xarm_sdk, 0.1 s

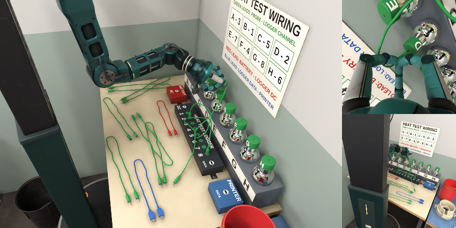R 546 -135 233, 73 -33 -60, 11 92 -37, 0, tips 0 -10 138, 4 2 135, -9 5 138. Base. Camera -55 -745 797, 39 65 -65, 86 -51 1
arm.set_servo_cartesian([546.4, -135.4, 233.3, -148.4, 45.1, -163.2])
arm.set_gripper_position(2)
arm.move_thumb(0.0, -9.9, 137.8)
arm.move_index(4.3, 2.5, 134.7)
arm.move_middle(-9.1, 5.2, 138.0)
base.move(0.0, 0.0, 0.0)

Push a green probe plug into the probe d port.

arm.set_servo_cartesian([548.2, -135.1, 239.8, -147.5, 46.3, -162.6])
arm.set_gripper_position(41)
arm.move_thumb(0.0, 7.2, 123.7)
arm.move_index(-12.7, -7.5, 118.6)
arm.move_middle(11.9, -6.7, 117.7)
